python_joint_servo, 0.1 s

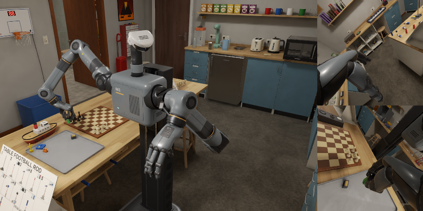R joints 15 130 -71 107 -39 75 11, 205 -491 185, 0 -2 -100, -68 73 -2, 13, tips 16 33 123, 25 63 125, 6 62 124, -14 43 56. L joints -3 61 43 132 74 -103 20, 417 440 404, 0 0 -100, -100 0 0, 96, tips 17 13 122, 29 -106 123, 6 -107 125, -18 -107 121. Torso joints 715. Base. Camera 938 837 914, -72 -56 -42, -62 79 0
right.servo_j([0.256, 2.276, -1.231, 1.868, -0.674, 1.309, 0.190])
right.gripper.move(0.013)
right.move_thumb(0.016, 0.033, 0.123)
right.move_index(0.025, 0.063, 0.125)
right.move_middle(0.006, 0.062, 0.124)
right.move_ring(-0.014, 0.043, 0.056)
left.servo_j([-0.060, 1.073, 0.746, 2.303, 1.285, -1.798, 0.352])
left.gripper.move(0.096)
left.move_thumb(0.017, 0.013, 0.122)
left.move_index(0.029, -0.106, 0.123)
left.move_middle(0.006, -0.107, 0.125)
left.move_ring(-0.018, -0.107, 0.121)
torso.move(0.715)
base.move(0.000, 0.000, 0.000)

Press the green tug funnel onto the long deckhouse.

right.servo_j([0.256, 2.262, -1.278, 1.762, -0.517, 1.332, 0.256])
right.gripper.move(0.001)
right.move_thumb(0.020, 0.057, 0.114)
right.move_index(0.024, 0.048, 0.120)
right.move_middle(0.006, 0.052, 0.120)
right.move_ring(-0.013, 0.042, 0.057)
